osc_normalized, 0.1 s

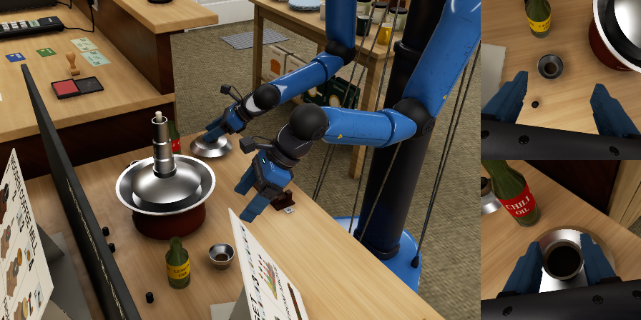R 442 -319 59, 59 -52 -61, -67 -75 0, 48. L 621 117 165, 48 -26 -84, -47 -88 0, 80. Base. Camera 1050 693 769, -48 -67 -57, -81 58 1

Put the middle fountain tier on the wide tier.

[0.009, 0.056, 0.121, 0.001, 0.002, 0.007, 0.18, 0.000, 0.000, 0.000, 0.000, 0.000, 0.000, -0.70, 0.000, 0.000, 0.000]
